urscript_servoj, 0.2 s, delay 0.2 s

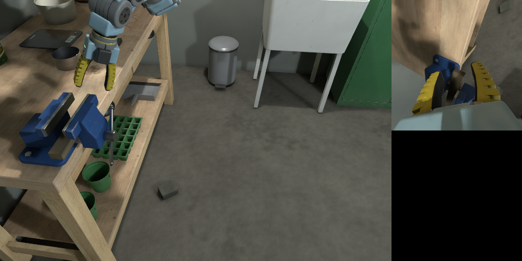R joints 25 17 -21 18 -54 -37 -47, 762 -168 990, 16 -39 -91, -39 82 -42, 62. Torso joints 286. Base. Camera 1403 162 1444, -72 -5 -70, -5 100 -1
servoj([0.4374, 0.3008, -0.3585, 0.3170, -0.9351, -0.6510, -0.8221])
rq_move(83)
set_torso([0.286])
set_base([0.000, 0.000, 0.0000])

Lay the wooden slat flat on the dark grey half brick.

servoj([0.6776, 0.2956, -0.4790, 0.3074, -0.8519, -0.6327, -0.6213])
rq_move(84)
